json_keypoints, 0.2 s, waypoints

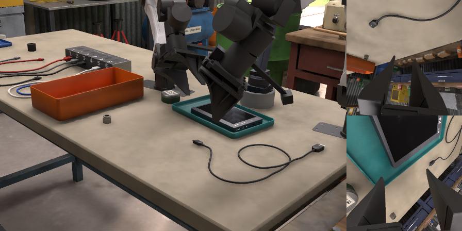R 170 -114 73, 45 48 -76, 22 76 61, 75. L 404 94 115, 25 -52 -82, 91 42 1, 32. Camera 1157 506 457, -76 -53 -38, -58 81 2
{"right": {"points": [116.3, -170.8, 163.3, 159.5, -149.6, 43.5, 180.6, -77.4, 101.6]}, "left": {"points": [374.0, 156.5, 213.4, 428.0, 105.3, 115.8, 380.9, 83.3, 115.2]}}

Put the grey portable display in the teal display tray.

{"right": {"points": [104.7, -184.9, 201.0, 149.1, -162.1, 82.0, 169.3, -90.6, 141.2]}, "left": {"points": [374.1, 156.5, 213.5, 427.8, 105.2, 115.7, 381.1, 83.3, 115.2]}}
